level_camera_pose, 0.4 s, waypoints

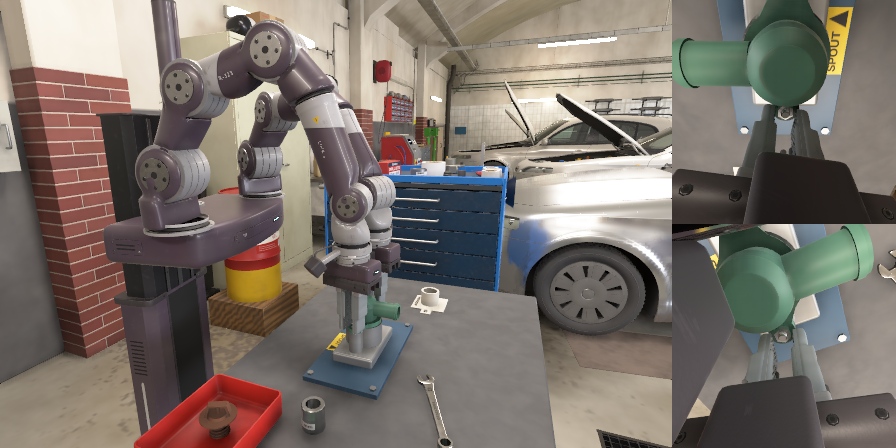R 23 342 654, -1 100 0, 82 1 -57, 18. L 73 342 756, 0 100 0, -83 0 56, 18. Base. Camera 433, 0 23 97, 100 2 0
R506585414499600500582501443018 L518585439500600500417500556018 B500500500

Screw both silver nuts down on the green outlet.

R506585413500600500591500458000 L518585439500600500409499541000
